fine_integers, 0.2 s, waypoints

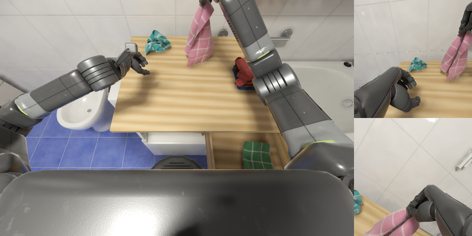R 681 -96 1100, 48 -2 -88, 88 -4 48, 0, tips 14 42 125, 22 49 125, 4 48 126, -13 47 121, -28 49 109. L 483 126 967, 32 -48 -81, -93 -33 -17, 28, tips 15 -25 125, 21 -68 126, 4 -68 125, -12 -68 121, -27 -71 109. Base. Head 0 62. Camera 79 1 1352, 43 0 -91, 0 -100 0
68125,-9620,110040,19772,18991,4859,0,1406,4206,12452,2154,4874,12516,417,4806,12644,-1276,4685,12119,-2765,4898,10934,48298,12592,96723,22553,-16755,8446,2805,1476,-2519,12453,2101,-6835,12560,408,-6814,12534,-1229,-6846,12118,-2706,-7125,10938,0,0,0,-9,10825

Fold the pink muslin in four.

66784,-9142,112964,19708,19052,4959,0,1584,5503,11982,2015,4244,12237,451,4377,12381,-1272,4753,12111,-2771,4891,10933,48408,11776,97167,23001,-14331,9405,2807,1492,-2513,12450,2098,-6841,12558,411,-6796,12529,-1227,-6852,12115,-2701,-7144,10938,-58,-5,3,-9,10820
